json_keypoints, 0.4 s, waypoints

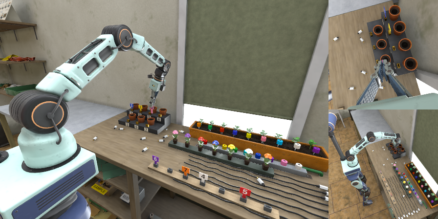R 671 67 189, 3 35 -94, 100 1 4, 2. Base. Camera -149 -494 516, 82 46 -35, 49 -87 -1
{"arm": {"points": [666.8, 26.0, 301.8, 659.8, 67.3, 188.9, 681.5, 67.6, 189.8]}, "base": [0.0, 0.0, 0.000]}

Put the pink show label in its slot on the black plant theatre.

{"arm": {"points": [720.6, 78.3, 298.0, 716.8, 120.0, 185.1, 736.8, 120.1, 186.2]}}
